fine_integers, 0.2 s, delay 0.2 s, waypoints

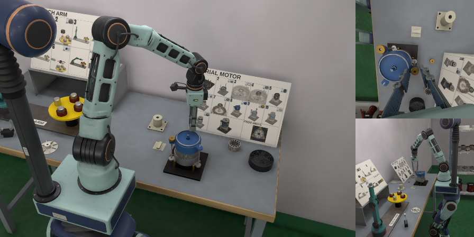R 408 -232 175, 1 -1 -100, 94 33 0, 34. Base. Camera -639 -455 1057, 75 21 -63, 29 -96 3
40834,-23194,17528,18096,25559,-63,3351,0,0,0

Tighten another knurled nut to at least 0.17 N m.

40793,-23236,17518,18127,25540,-65,1352,-57,32,0
